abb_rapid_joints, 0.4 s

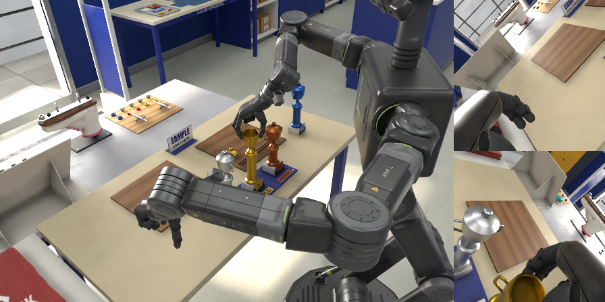R joints 100 41 -104 133 53 -80 94, 389 -104 238, 0 1 -100, 100 6 0, 46, tips 15 15 124, 24 77 125, 6 77 125, -10 42 56, -22 42 51. L joints 101 67 -97 78 115 -64 -39, 518 397 297, 0 1 -100, -70 71 0, 65, tips 15 -7 124, 24 -87 126, 6 -87 125, -10 -40 66, -21 -39 60. Torso joints 386. Base. Camera 259 957 926, 16 -80 -58, -99 -16 -6
T_ROB_R: MoveAbsJ [99.6,41.4,-103.6,132.7,52.5,-79.9,94.3], vmax, fine, tool0;
T_ROB_R: g_MoveTo 46.3;
T_ROB_R: Set_thumb [15.4,15.4,124.4];
T_ROB_R: Set_index [24.1,76.9,125.1];
T_ROB_R: Set_middle [6.1,76.6,124.9];
T_ROB_R: Set_ring [-10.4,42.4,55.7];
T_ROB_R: Set_little [-22.1,42.1,50.6];
T_ROB_L: MoveAbsJ [100.6,67.0,-96.7,78.0,115.4,-63.8,-39.4], vmax, fine, tool0;
T_ROB_L: g_MoveTo 64.9;
T_ROB_L: Set_thumb [15.2,-6.9,124.2];
T_ROB_L: Set_index [24.0,-86.8,125.6];
T_ROB_L: Set_middle [6.4,-86.7,125.3];
T_ROB_L: Set_ring [-9.9,-40.4,66.1];
T_ROB_L: Set_little [-21.4,-38.9,59.5];
Set_torso [386.4];
Set_base [0.0,0.0,0.0];

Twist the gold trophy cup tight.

T_ROB_R: MoveAbsJ [98.7,32.7,-101.6,129.3,58.2,-96.9,116.6], vmax, fine, tool0;
T_ROB_R: g_MoveTo 47.2;
T_ROB_R: Set_thumb [15.1,14.0,124.5];
T_ROB_R: Set_index [24.1,77.8,125.1];
T_ROB_R: Set_middle [6.0,77.5,125.0];
T_ROB_R: Set_ring [-10.6,42.6,55.6];
T_ROB_R: Set_little [-21.7,42.1,50.5];
T_ROB_L: MoveAbsJ [100.5,67.1,-96.8,78.3,115.2,-63.6,-39.1], vmax, fine, tool0;
T_ROB_L: g_MoveTo 65.0;
T_ROB_L: Set_thumb [15.3,-6.5,124.2];
T_ROB_L: Set_index [23.6,-87.4,125.1];
T_ROB_L: Set_middle [6.4,-86.5,125.2];
T_ROB_L: Set_ring [-9.9,-40.4,65.3];
T_ROB_L: Set_little [-20.9,-39.1,58.9];
Set_torso [387.6];
